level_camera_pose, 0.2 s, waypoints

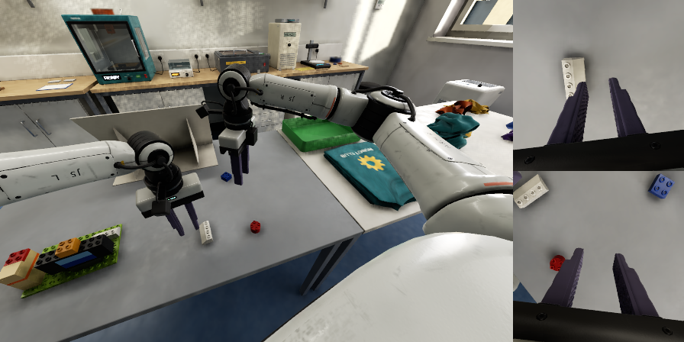R -45 354 385, -1 100 0, 30 0 95, 42. L -192 437 258, 0 100 0, -88 0 -47, 30. Base. Head -30 41. Camera 496, 0 66 75, 100 0 0
R489589346499600500530500595042 L452609314500600500412500453030 B500500500 E500500

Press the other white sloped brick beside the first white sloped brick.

R489588346500600500530500595042 B495501461 E501500
